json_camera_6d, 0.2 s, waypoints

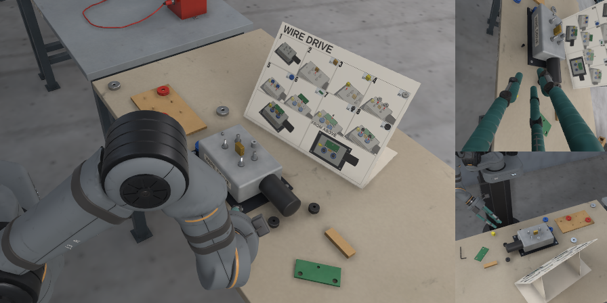R 21 152 945, 10 -3 99, 4 -100 -3, 39. Base. Camera 877, 2 -71 -70
{"arm": {"position": [0.021, 0.152, 0.945], "rotation": [-0.994, -0.045, 0.095, 0.042, -0.998, -0.035], "gripper": 0.039}, "base": [0.000, 0.000, 0.000]}

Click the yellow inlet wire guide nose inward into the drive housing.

{"arm": {"position": [0.019, 0.190, 0.916], "rotation": [-0.977, -0.145, 0.157, 0.130, -0.987, -0.099], "gripper": 0.039}, "base": [0.000, 0.000, 0.000]}
